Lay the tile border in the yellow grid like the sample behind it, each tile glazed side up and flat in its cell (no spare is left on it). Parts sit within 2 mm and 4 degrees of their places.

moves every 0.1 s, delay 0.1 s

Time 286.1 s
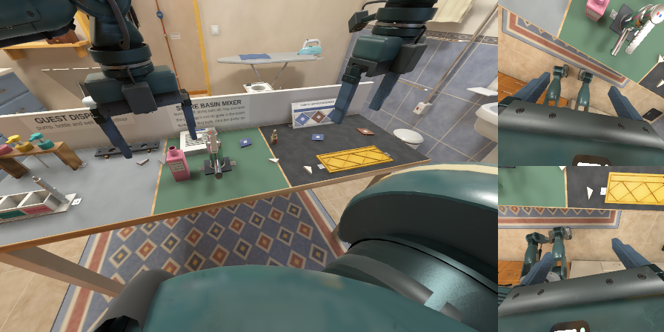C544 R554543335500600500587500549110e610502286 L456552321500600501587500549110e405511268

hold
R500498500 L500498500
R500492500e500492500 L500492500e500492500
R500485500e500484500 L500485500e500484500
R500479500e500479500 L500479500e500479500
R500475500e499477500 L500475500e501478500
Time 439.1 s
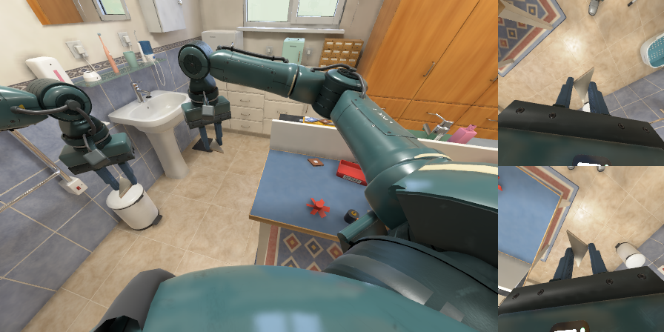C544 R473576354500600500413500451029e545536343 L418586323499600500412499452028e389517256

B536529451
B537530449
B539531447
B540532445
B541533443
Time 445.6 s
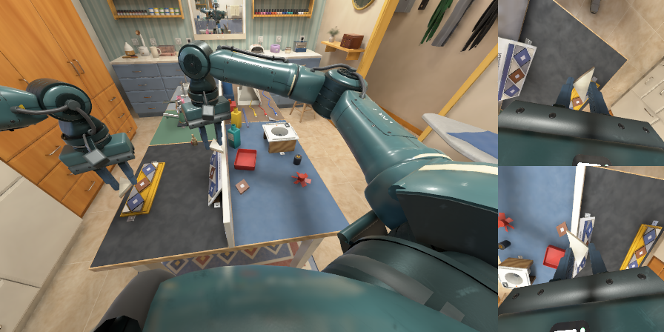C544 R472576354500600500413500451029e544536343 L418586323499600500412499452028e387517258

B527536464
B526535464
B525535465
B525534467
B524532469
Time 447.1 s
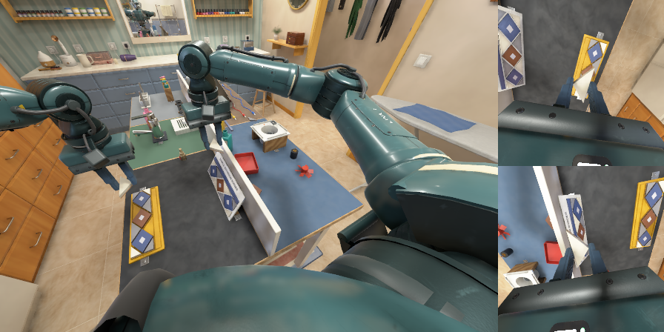C544 R473577353500600500413500451029e546536343 L418586323499600500412499452028e390518256

hold
hold
hold
hold
hold
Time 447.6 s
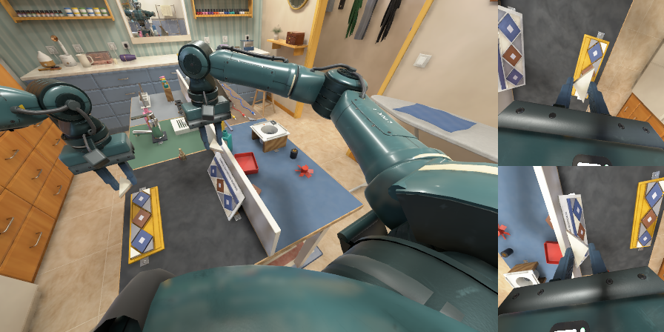C544 R473577353500600500413500451029e545536343 L418586323499600500412499452028e389518256

L489500506
L476500513
L467501519500501500500
L462503522
L465515520500501500500
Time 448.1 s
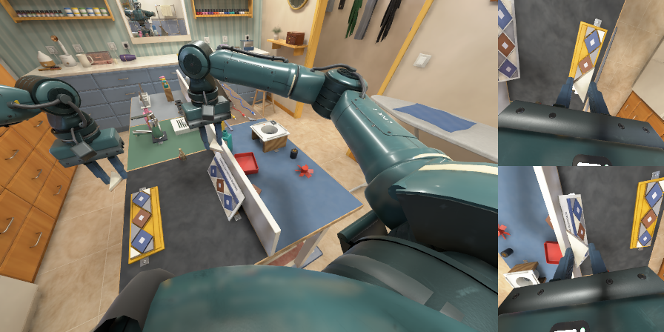C544 R473577353500600500413500451029e545536343 L407586329500600499412499453028e389520257

L471529517
L478539512501501501500
L485544508
L490547505501501500500
L494548504500501500500
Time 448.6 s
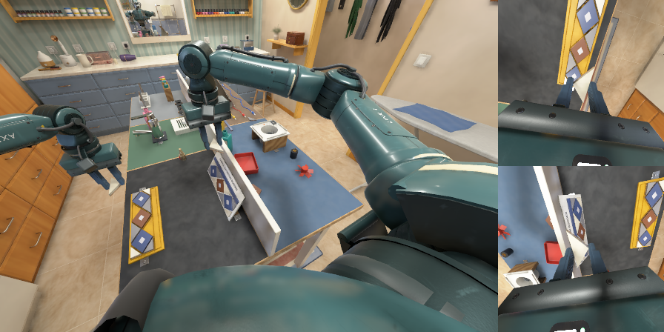C544 R473576353500600500413500451029e545536343 L394605336499600499411499454028e391532263

L496547502500501500500
L498544501
L498538501501501500500
L499532501
L499524500
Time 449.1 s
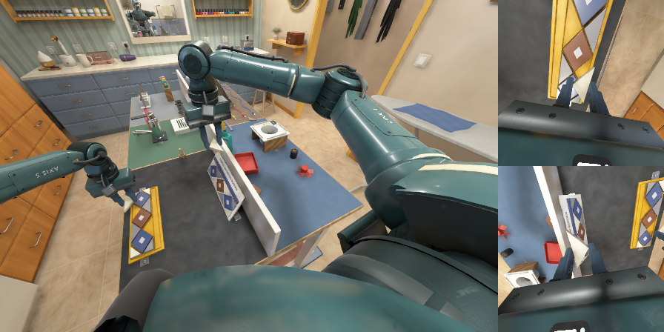C544 R473577353500600500413500451029e545536343 L392627337500600500410500456028e394547267

L500517500
L500509500
hold
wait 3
L501502499500501500500
L502505499
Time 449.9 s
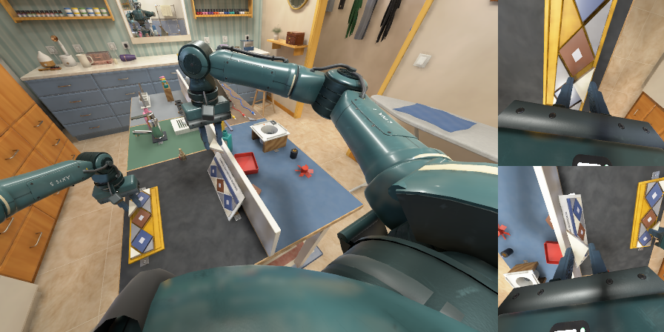C544 R473577353500600500413500451029e545536343 L392635337500600500410500456028e396552268

L501506499
L500505500
L500505500
L501504500
hold
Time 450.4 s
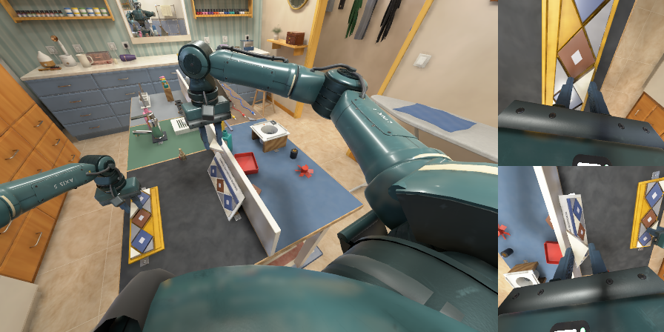C544 R473577353500600500413500451029e545536343 L392638337500600500410500457028e397554268

hold
hold
L500500500500500500510
L500500500500500500507
hold
hold
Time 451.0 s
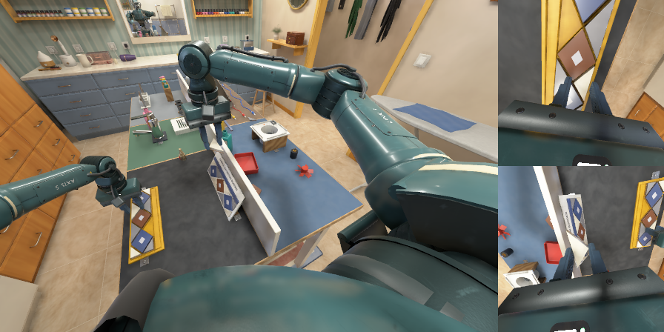C544 R473577353500600500413500451029e545536343 L392638337500600500410499457038e397554268

hold
hold
L500486497
L499474492e486476492
L497475476500500500503e475472480
L497483460
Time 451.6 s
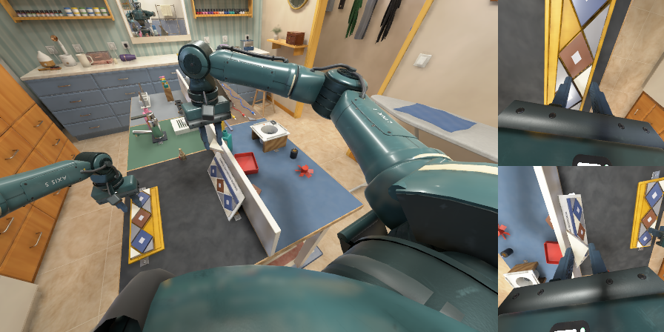C544 R473577353500600500413500451029e545536343 L392633336499600500410499457035e394549266

L496491453
L497497453499500500500
L497500459
L498501468
L499501482
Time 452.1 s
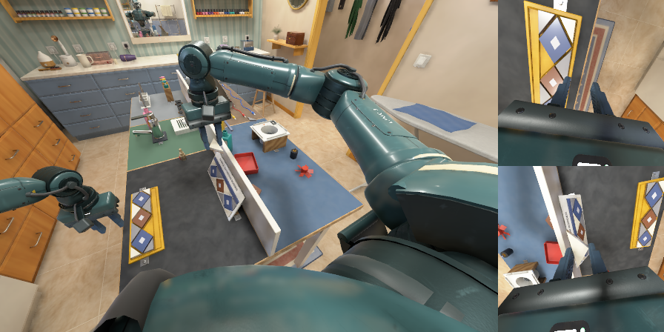C544 R473577353500600500413500451029e545536343 L391628312499600500410499457038e379539247

hold
L500500500
hold
hold
B499502500
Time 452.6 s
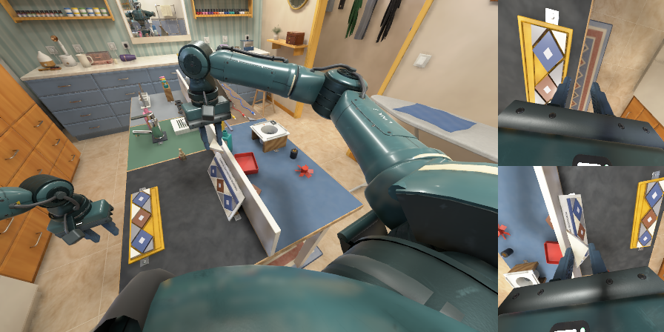C544 R473577353500600500413500451029e545536343 L390628308499600499410499457038e377538244

B498506499
B497512499
B496517499
B494520498
B493524497
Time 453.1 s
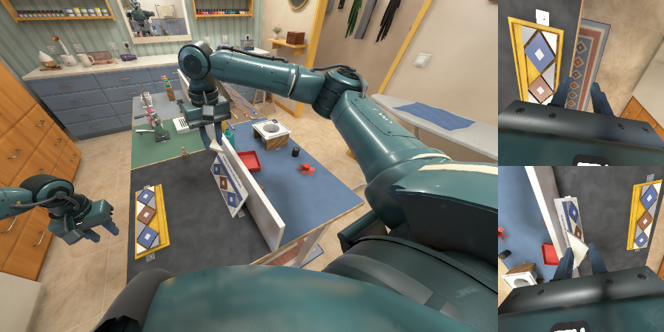C544 R473577353500600500413500451029e546536344 L390628308499600499410499457038e378538244

B492527497
B492530497
B491533497
B491535497
B490536497
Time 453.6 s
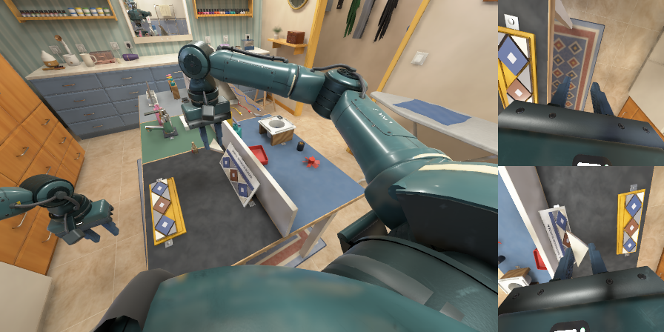C544 R473577353500600500413500451029e547536345 L390628308499600499410499457038e378538245

B490536497
B490536496
B490535496
B491534497
B491533497
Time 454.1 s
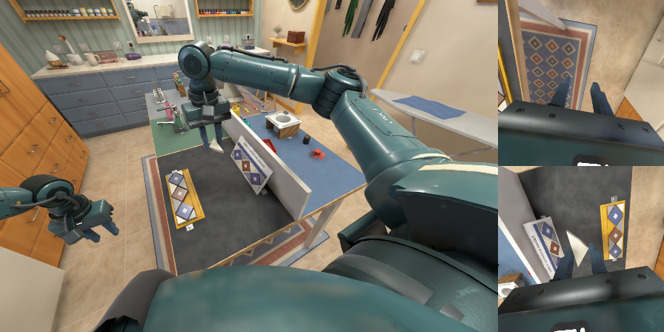C544 R473577353500600500413500451029e547536345 L390628308499600499410499457038e378538245

B492531497
B493527497
L500500500 B493523498
B494520498
B496516498
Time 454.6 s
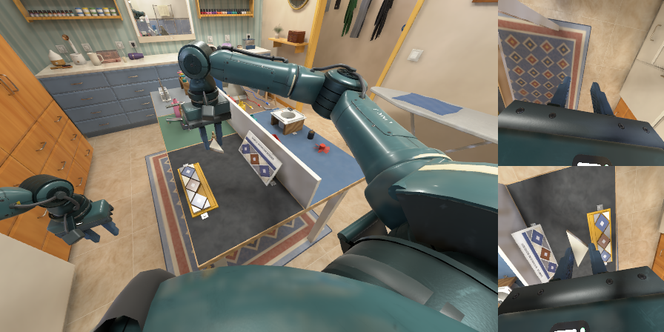C544 R473577353500600500413500451029e546536344 L390628308499600499410499457038e378538244

B497512499
B498507500
hold
hold
hold
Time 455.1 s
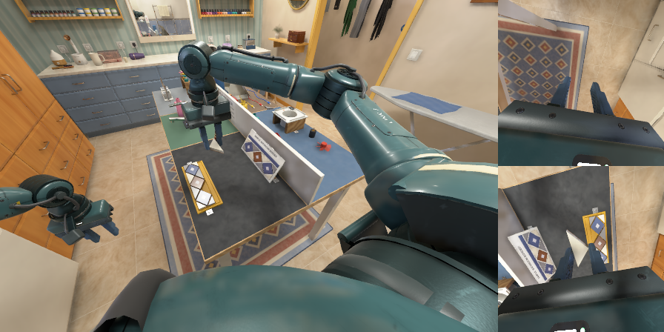C544 R473577354500600500413500451029e545536343 L390628308499600499410499457038e377538244

hold
hold
R488500506
R475501512
R465507516
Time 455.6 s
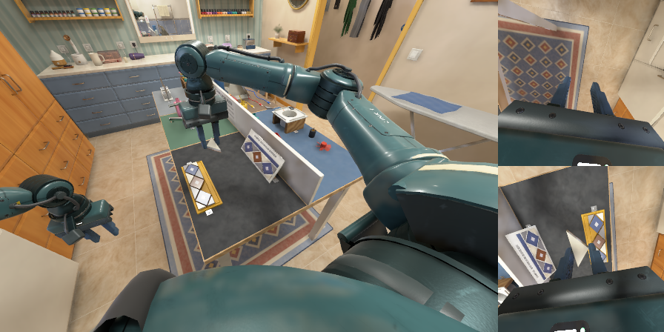C544 R469577355500600500413500451029e543536343 L390628308499600499410499457038e376538244

R463514517
R471528514
R481542509
R488549506
R492550504e493521497
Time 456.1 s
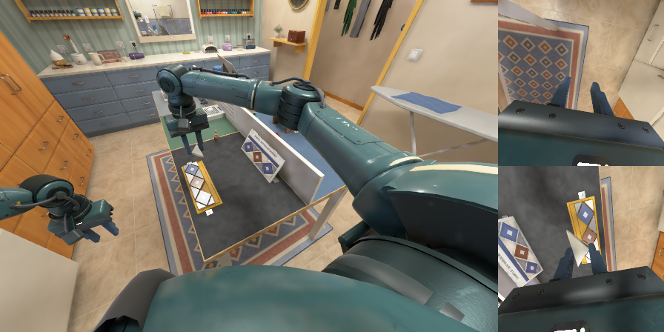C544 R454591362500600499413500451029e526542340 L390628308499600499410499457038e377538244

R494550502e493519497
R496550501
R498549501
R498546501
R499540501
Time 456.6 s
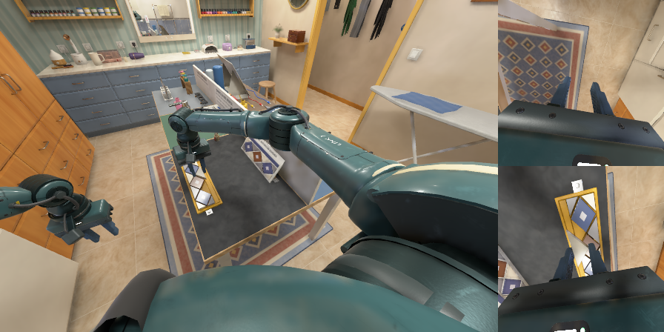C544 R451619364500600499413500451029e521554338 L390628308499600499410499457038e377538244

R499534500
R500526500
R500519500
R500510500
hold
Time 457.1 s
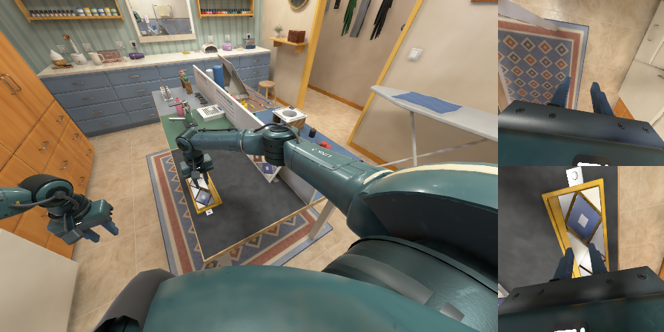C544 R451634364500600500413500451029e518563335 L390628308499600499410499457038e377538244

hold
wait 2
R501502500
R502505501500501500500
R501506501
R500505501
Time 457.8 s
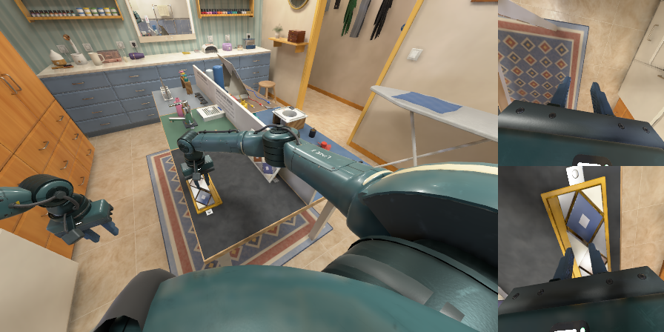C544 R451636364500600500412500452029e518564335 L390628308499600499410499457038e377538244

R500504500
R500503500
hold
hold
R500500500
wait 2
R500500500500500500510
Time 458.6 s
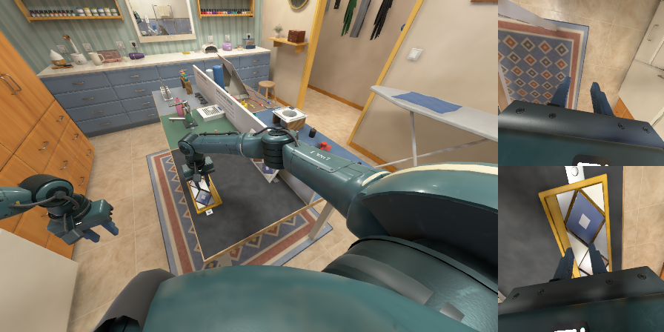C544 R451637364500600500412500452029e518565334 L390628308499600499410499457038e377538244

R500500500500500500507
hold
hold
hold
hold
R500485500500504500500 L500491500
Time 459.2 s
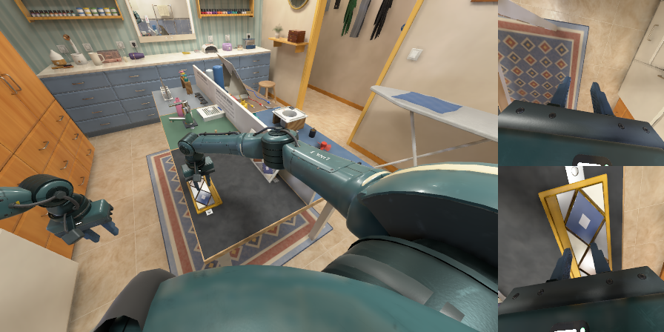C544 R451637364500600500412500452036e518565334 L390628308499600499410499457038e377538244

R500469500500508501500 L500480500
R502457501500517502500e513478511 L500471499
R503451500499525503500e517475511 L500467499
R505448500499529504500e519475511 L500464499
R508448501499530505500 L500463497
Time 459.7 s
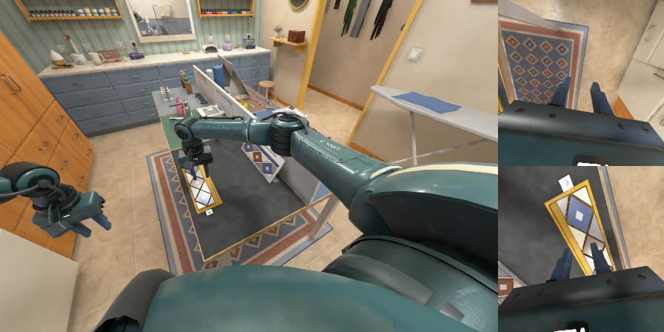C544 R452620364497600500403497475036e523557338 L390617308499600500410499457038e376533241

R512449501499530504500 L500462496
R517451501500530504500 L500463494
R525456501501530504500 L499464491
R533462502501530504500 L500465487
R542475502501530504500 L500471480
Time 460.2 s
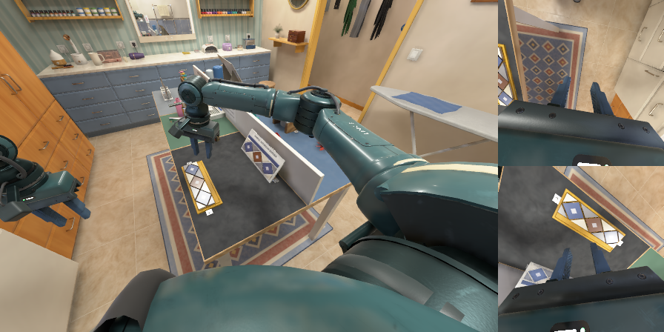C544 R461593365489599504406488531036e539546343 L390596305499600500410499457038e375524234

R549487502501529503500e550493498 L500479473e495492472
R550495503502528503500 L500489470e495496470
R548499503502527502500 L500497470500500499500e495501471
R542501502502524502500 L499501474
R533501501502519501500 L499500479500500500500
